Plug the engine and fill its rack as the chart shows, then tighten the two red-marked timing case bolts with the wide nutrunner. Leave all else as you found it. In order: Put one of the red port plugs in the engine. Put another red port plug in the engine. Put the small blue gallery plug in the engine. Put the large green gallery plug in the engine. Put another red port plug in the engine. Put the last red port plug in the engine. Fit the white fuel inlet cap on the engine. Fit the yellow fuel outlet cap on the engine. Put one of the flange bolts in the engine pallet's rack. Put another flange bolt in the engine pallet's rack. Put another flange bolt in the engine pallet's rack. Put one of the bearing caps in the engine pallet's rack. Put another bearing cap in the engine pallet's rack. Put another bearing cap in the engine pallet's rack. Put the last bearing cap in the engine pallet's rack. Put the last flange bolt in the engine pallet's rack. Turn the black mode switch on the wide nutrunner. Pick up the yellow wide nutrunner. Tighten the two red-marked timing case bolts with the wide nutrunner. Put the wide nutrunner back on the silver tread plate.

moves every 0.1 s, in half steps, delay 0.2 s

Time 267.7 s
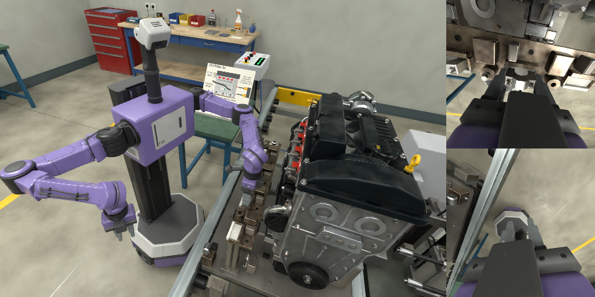C539 R425689360500600500408500460029e344642382 L534684401500600500465500406059e529636485

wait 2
L499500502
L499502502
hold
L500504500
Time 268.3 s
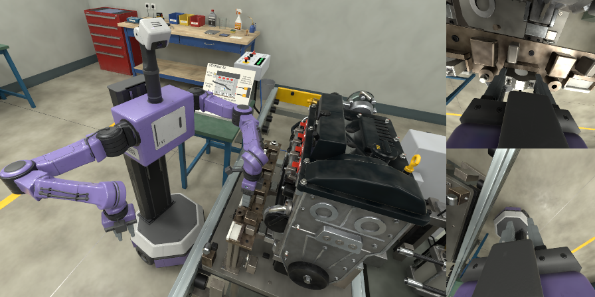C539 R425689360500600500408500460029e344642382 L534685401500600500465500406059e529636485

L500502500
L500502500500500500511
hold
hold
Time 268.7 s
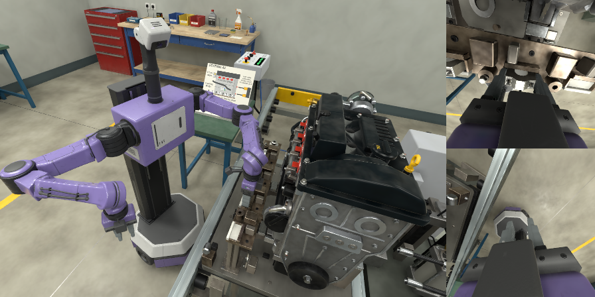C539 R425689360500600500408500460029e344642382 L534685401500600500465500406070e529637485

hold
L500498500
L500490500
L500476500
L500456500
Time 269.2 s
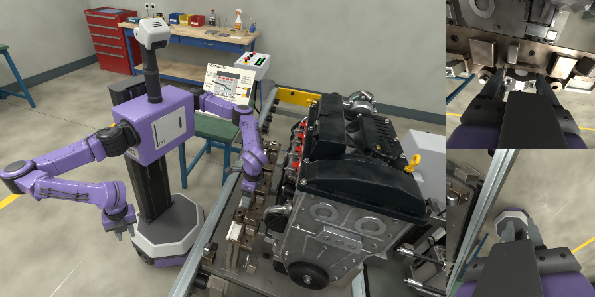C539 R425689360500600500408500460029e344642382 L534685401500600500465500406070e529637485

L501438503500498500500
L504430514500490500500
L508432531500480500500
L514444558500464500500
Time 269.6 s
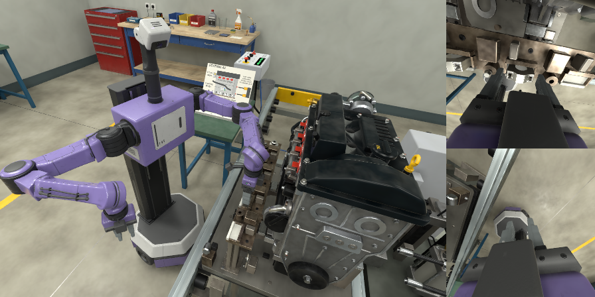C539 R425689360500600500408500460029e344642382 L534679401500600500465500406070e529634485

L520458581500448500500
L526468600500434500500e553502595
L529476610502426501500e551510603
L528480614502424501500e545514601
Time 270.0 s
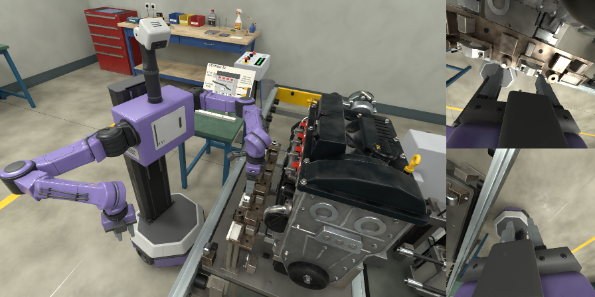C539 R425689360500600500408500460029e344642382 L537669412501600499489499401070e535629495

L525484610502422501500
L522486607502422501500
L518488604502422501500
L516490599501424503500
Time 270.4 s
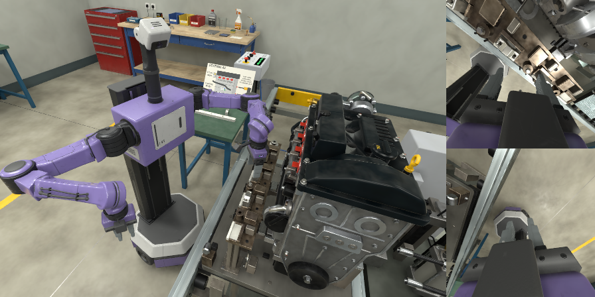C539 R425689360500600500408500460029e344642382 L541666429501600499530499405070e541631511

L514490592502428501500
L511492576502440501500
L510494556502456501500
L505498534502474501500
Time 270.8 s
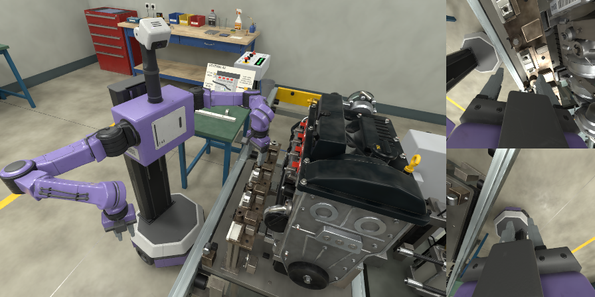C539 R425689360500600500408500460029e344642382 L543665442500600500561499421070e544633522

hold
hold
L501500503500498500500
hold
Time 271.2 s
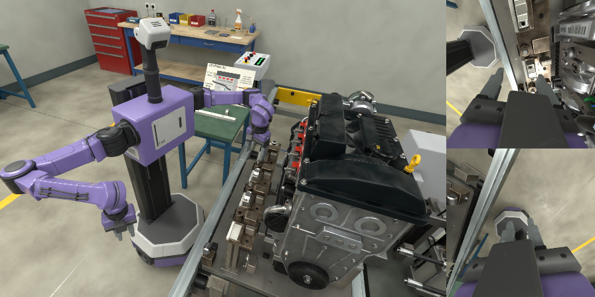C539 R425689360500600500408500460029e344642382 L544664448500600500572500431070e544633528

hold
B500500501
B498500508
B494500521
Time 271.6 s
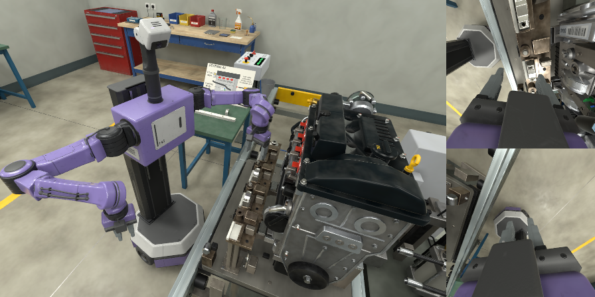C539 R425689360500600500408500460029e344642382 L544664448500600500573500431070e544633528

L499500502 B490500537
R501498503 L498498506 B487499551
B484499563
R504498501 L501500504 B482499571
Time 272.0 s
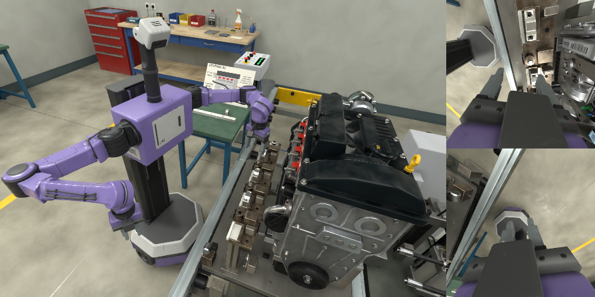C539 R434689362500600500412500452029e351642377 L544664461500600500579500438070e537633541

B480499575
B480499577
B480499576
B482499571
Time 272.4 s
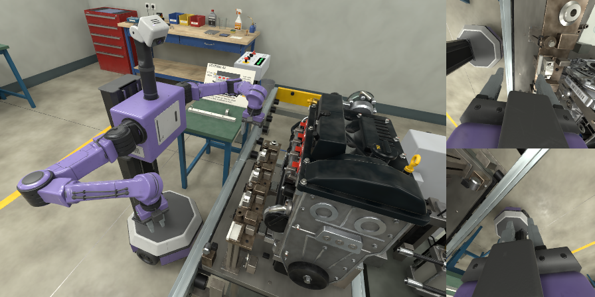C539 R453689372500600500424500435029e370642369 L541664492500600500590500456070e517633569

B484499562
B487499550
B490499536
R499502497 L501500496 B494500520
